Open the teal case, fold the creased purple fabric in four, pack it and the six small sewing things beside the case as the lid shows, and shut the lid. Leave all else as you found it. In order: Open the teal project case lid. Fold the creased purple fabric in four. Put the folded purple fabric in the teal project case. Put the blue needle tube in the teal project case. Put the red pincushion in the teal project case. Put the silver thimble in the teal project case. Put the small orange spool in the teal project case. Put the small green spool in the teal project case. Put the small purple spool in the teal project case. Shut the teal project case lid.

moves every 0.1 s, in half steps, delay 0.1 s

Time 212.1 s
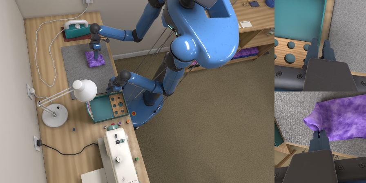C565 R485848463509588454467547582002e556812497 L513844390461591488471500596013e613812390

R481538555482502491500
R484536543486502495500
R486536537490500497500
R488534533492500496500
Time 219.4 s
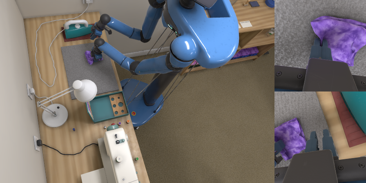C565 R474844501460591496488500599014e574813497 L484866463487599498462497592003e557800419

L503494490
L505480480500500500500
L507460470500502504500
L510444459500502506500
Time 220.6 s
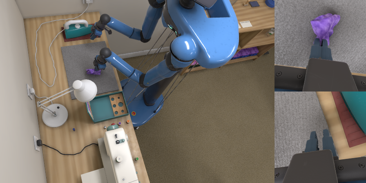C565 R474844501460591495488500599014e574813497 L490844427475597500466492594003e577811399

L513478397498502508500
L515482397498502508500
L517490401500502508500
L519498407502500506500
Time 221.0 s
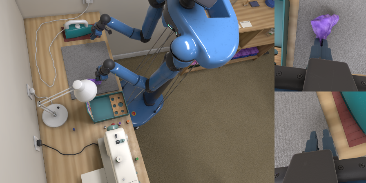C565 R474844501460591495488500599014e574813497 L494840405469595501469489594003e587813393

L522506411504500504500
L524514415504500504500
L524522421506500502500
L524528425506500502500
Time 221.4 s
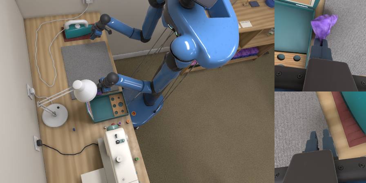C565 R474844501460591495488500599014e574813497 L499842385466594504469485594003e594813392

L521534431506500500500
L519540441508500496500
L517544447510502496500
L516548451510502496500
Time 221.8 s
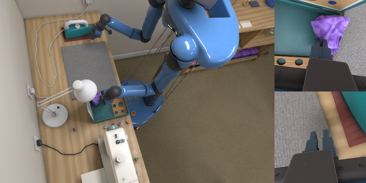C565 R474844501460591495488500599014e574813497 L503850371468594511470479593003e595813392

L514546455510500494500
L512540459508502494500
L512534465508502496500
L510530469508500496500
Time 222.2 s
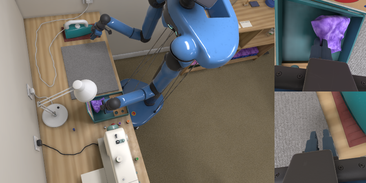C565 R474844501460591496488499599014e574813497 L506860361472594518470473592003e592813390

L509526474508502496500
L507522478506502498500
L505516486
hold
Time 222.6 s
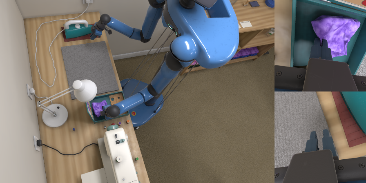C565 R474844501460591496488499599014e574813497 L508865356474594523470469590003e589813388

L500498500500500500500
hold
hold
L500500500
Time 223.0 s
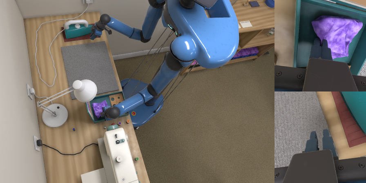C565 R474844501460591496488499599014e574813497 L508865356474594523470469590003e589813388

L500500500500500500524
hold
hold
hold
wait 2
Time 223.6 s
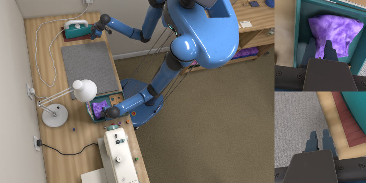C565 R474844501460591496488499599014e574813497 L508865356474594523470469590027e589813388

L502496498
L504484492
L503468490
L502450494
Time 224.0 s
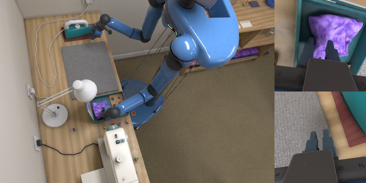C565 R474844501460591496488499599014e574813497 L509863355474594523470469590027e589813387

L500434494498500500500
L497422488492498502500
L495414478486496505500
L492410464478496507500
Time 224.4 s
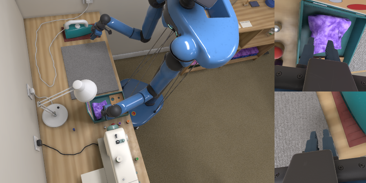C565 R474844501460591496488499599014e574813497 L508848352472594519470473591027e587813386

L490406454470494507500
L490406452468492510500
L490404452468494510500
L490404450468494510500
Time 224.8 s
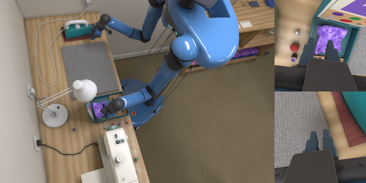C565 R474844501460591496488499599014e574813497 L506827342466594497466491594027e582812383

L488408451468492510500
L481418447468492510500
L469432445472496507500
L451456446488506503500
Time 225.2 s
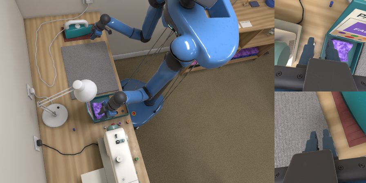C565 R474844501460591496488499599014e574813497 L503807331460588473462511592027e574810378

L435484447504516496500
L425510448512520491500
L420528452516522491500
L420538456518522491500
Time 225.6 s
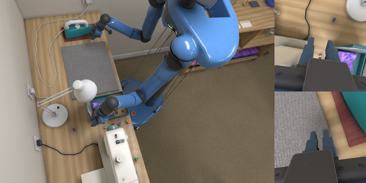C565 R474844501460591496488499599014e574813497 L488805319460590480473509596027e560802366

L424544464518524491500
L435556475514528493500
L447566489510530496500
L462570502506532500500
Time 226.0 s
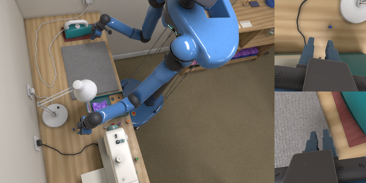C565 R474844501460591496488499599014e574813497 L472817312465594499493499600027e550793357

L475572511500534504500
L485574519498532504500
L491574524498530504500
L495572526498530504500
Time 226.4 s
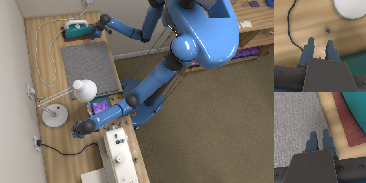C565 R474844501460591496488499599014e574813497 L467832314464593508518498598027e550793358

L497572526498530504500
L495572524500530502500
L495564522500526502500
L497546516498518502500
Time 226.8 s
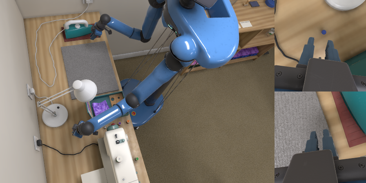C565 R474844501460591496488499599014e574813497 L465848320465592516540499592027e550793358

L500528510498512502500
L500512504
hold
L500498500500500500500
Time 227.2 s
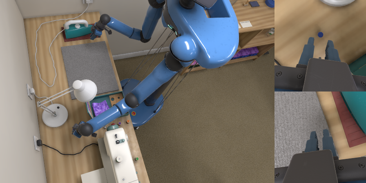C565 R474844501460591496488499599014e574813497 L465854322465592518547500588027e550793358

hold
L498504502
L492516504
L486528507
